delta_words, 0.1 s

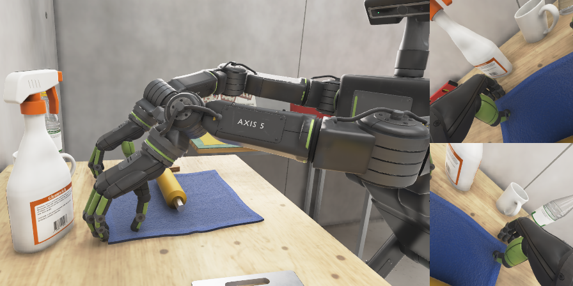R -225 280 696, -4 100 -1, -94 -5 -34, 30, tips 15 25 124, 21 71 126, 4 71 125, -12 72 122, -28 74 109. L -149 280 480, -4 100 -1, 94 4 34, 34, tips 14 -22 124, 21 -71 126, 4 -71 125, -12 -72 122, -27 -74 109. Base. Camera 296, 1 26 97, 100 -5 0

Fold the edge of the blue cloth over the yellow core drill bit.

R right 1 down 4 away 1 tipaway 0 close 8t500503500i500494500m500495500r500495500l500495500 L down 5 tipaway 0 close 9t501496501i500506500m500505500r500505500l500505500 B500500500
